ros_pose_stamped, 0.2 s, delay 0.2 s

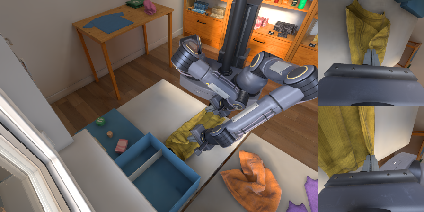R 260 21 27, -15 -63 -76, -17 -74 65, 3. L 484 25 32, -15 -63 -76, -17 -74 65, 3. Base. Camera 977 216 814, -55 -41 -72, -54 84 -6
right_pose: {position: {x: 0.2603, y: 0.0208, z: 0.0274}, orientation: {x: 0.933, y: -0.107, z: -0.039, w: 0.341}}
right_gripper: {position: 0.0031}
left_pose: {position: {x: 0.4841, y: 0.0250, z: 0.0322}, orientation: {x: 0.933, y: -0.108, z: -0.040, w: 0.342}}
left_gripper: {position: 0.0026}
base: {forward: 0.0000, left: 0.0000, turn_left: 0.000}

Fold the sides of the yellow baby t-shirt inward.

right_pose: {position: {x: 0.2622, y: 0.0295, z: 0.0271}, orientation: {x: 0.927, y: -0.106, z: -0.041, w: 0.359}}
right_gripper: {position: 0.0004}
left_pose: {position: {x: 0.4849, y: 0.0250, z: 0.0336}, orientation: {x: 0.929, y: -0.109, z: -0.039, w: 0.352}}
left_gripper: {position: 0.0001}
